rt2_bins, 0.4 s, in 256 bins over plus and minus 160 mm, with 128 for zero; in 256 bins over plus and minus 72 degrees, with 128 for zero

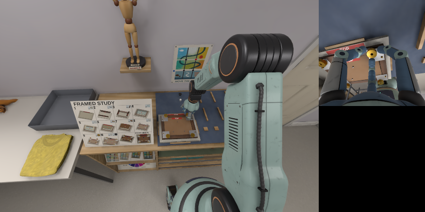R 476 -23 58, 0 0 -100, -71 -71 0, 31, tips 0 -23 147, 20 12 147, -20 12 147. Base. Camera 44 205 737, 60 -4 -80, -7 -100 0

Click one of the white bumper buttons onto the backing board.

0 138 129 148 128 128 128 204 128 130 128 127 127 128 129 127 128 128 128 128
